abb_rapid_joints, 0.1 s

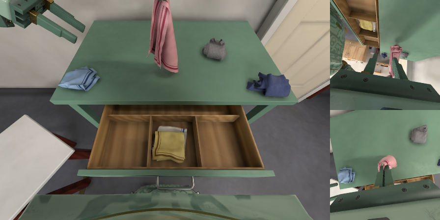R joints 131 7 -85 76 -131 116 30, 604 8 1069, 43 0 -90, 1 -100 0, 2. L joints 80 45 -27 87 159 -132 -1, 552 236 1006, -6 -74 -67, 100 -8 0, 42. Torso joints 175. Base. Head 0 60. Camera 211 0 1189, 50 0 -87, 0 -100 0
T_ROB_R: MoveAbsJ [131.0,7.1,-84.8,76.4,-130.8,115.9,29.7], vmax, fine, tool0;
T_ROB_R: g_MoveTo 1.9;
T_ROB_L: MoveAbsJ [80.5,44.9,-27.4,87.0,159.1,-132.0,-1.1], vmax, fine, tool0;
T_ROB_L: g_MoveTo 41.5;
Set_torso [175.0];
Set_base [0.0,0.0,0.0];
Set_head [0.1,60.0];

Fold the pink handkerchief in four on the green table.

T_ROB_R: MoveAbsJ [132.2,4.5,-86.6,72.6,-131.9,118.8,34.2], vmax, fine, tool0;
T_ROB_R: g_MoveTo 0.1;
T_ROB_L: MoveAbsJ [80.5,44.9,-27.4,87.1,159.1,-132.0,-1.1], vmax, fine, tool0;
Set_base [0.1,0.0,0.0];
